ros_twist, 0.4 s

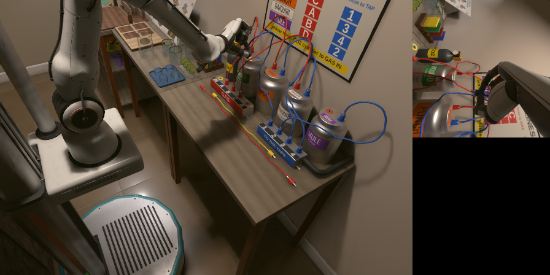R 757 107 323, 86 -17 -49, 37 86 35, 1, tips 24 50 154, 28 81 156, 9 64 89, -14 61 79, -31 60 72. Base. Camera 69 -696 866, 36 59 -72, 87 -50 2

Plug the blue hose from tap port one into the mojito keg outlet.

twist: {linear: {x: 0.155, y: 0.088, z: -0.004}, angular: {x: -0.35, y: -0.23, z: 0.76}}
gripper: {position: 0.000}
thumb: {thumb_x: 0.000, thumb_y: 0.000, thumb_z: 0.000}
index: {index_x: 0.000, index_y: 0.000, index_z: 0.000}
middle: {middle_x: 0.000, middle_y: 0.000, middle_z: 0.000}
ring: {ring_x: 0.000, ring_y: 0.000, ring_z: 0.000}
little: {little_x: 0.000, little_y: 0.000, little_z: 0.000}
cmd_vel: {linear: {x: 0.000, y: 0.000}, angular: {z: 0.000}}
